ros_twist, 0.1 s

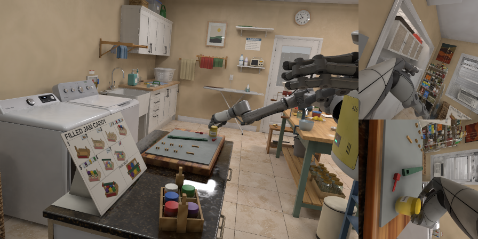R 622 -681 1045, 38 -60 -71, 84 54 0, 25, tips 14 22 134, 16 78 135, 7 47 74, -11 43 65. L 391 467 1435, 86 -37 -34, -49 -78 -40, 104, tips 9 10 133, 25 -112 135, 6 -113 135, -11 -113 131. Base. Camera 498 975 1465, 20 -95 -23, -97 -23 9

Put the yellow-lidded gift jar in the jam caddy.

right_twist: {linear: {x: -0.007, y: 0.129, z: 0.107}, angular: {x: 0.00, y: 0.00, z: 0.00}}
right_gripper: {position: 0.010}
right_thumb: {thumb_x: 0.000, thumb_y: 0.000, thumb_z: 0.000}
right_index: {index_x: -0.006, index_y: -0.018, index_z: -0.002}
right_middle: {middle_x: 0.000, middle_y: 0.000, middle_z: -0.011}
right_ring: {ring_x: 0.000, ring_y: -0.001, ring_z: -0.010}
left_twist: {linear: {x: 0.000, y: 0.000, z: 0.000}, angular: {x: 0.00, y: 0.00, z: 0.00}}
left_gripper: {position: 0.104}
left_thumb: {thumb_x: 0.000, thumb_y: 0.000, thumb_z: 0.000}
left_index: {index_x: 0.000, index_y: 0.000, index_z: 0.000}
left_middle: {middle_x: 0.000, middle_y: 0.000, middle_z: 0.000}
left_ring: {ring_x: 0.000, ring_y: 0.000, ring_z: 0.000}
cmd_vel: {linear: {x: 0.000, y: 0.000}, angular: {z: 0.00}}
